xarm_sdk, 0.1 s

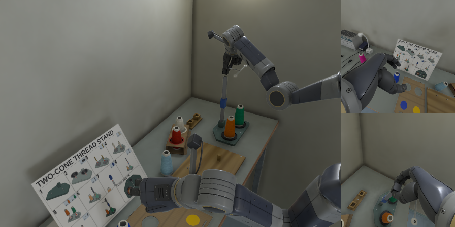R 643 -475 329, 22 -4 -97, 2 -100 4, 18, tips 15 30 124, 23 63 125, 6 63 126, -10 43 56, -22 42 51. L 501 300 321, 42 -56 -71, -80 -60 0, 57, tips 15 -10 124, 24 -83 126, 6 -83 125, -10 -40 66, -22 -39 59. Base. Camera 178 720 865, 47 -71 -53, -84 -54 -2
right.set_servo_cartesian([642.6, -475.2, 328.6, 177.4, -12.9, 1.6])
right.set_gripper_position(158)
right.move_thumb(15.3, 30.3, 124.2)
right.move_index(23.5, 63.4, 125.0)
right.move_middle(6.1, 63.0, 125.7)
right.move_ring(-10.1, 42.6, 55.8)
right.move_little(-21.9, 41.8, 51.0)
left.set_servo_cartesian([500.8, 299.9, 320.7, 179.9, -44.9, -52.8])
left.set_gripper_position(508)
left.move_thumb(15.0, -10.5, 124.4)
left.move_index(23.9, -82.7, 125.5)
left.move_middle(6.0, -82.9, 125.2)
left.move_ring(-9.8, -40.2, 65.8)
left.move_little(-21.5, -39.1, 59.3)
base.move(0.0, 0.0, 0.0)

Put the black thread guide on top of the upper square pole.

right.set_servo_cartesian([643.0, -475.6, 321.2, 177.4, -12.8, 1.9])
right.set_gripper_position(29)
right.move_thumb(16.6, 53.4, 116.2)
right.move_index(21.9, 51.9, 121.2)
right.move_middle(5.6, 50.8, 120.6)
right.move_ring(-10.6, 42.1, 56.3)
right.move_little(-21.5, 41.8, 51.0)
left.set_servo_cartesian([500.9, 299.9, 320.7, 179.8, -44.9, -52.8])
left.set_gripper_position(510)
left.move_thumb(15.1, -10.5, 124.4)
left.move_index(23.8, -82.9, 125.5)
left.move_middle(6.0, -83.0, 125.2)
left.move_ring(-9.9, -40.3, 65.8)
left.move_little(-21.3, -39.1, 59.3)
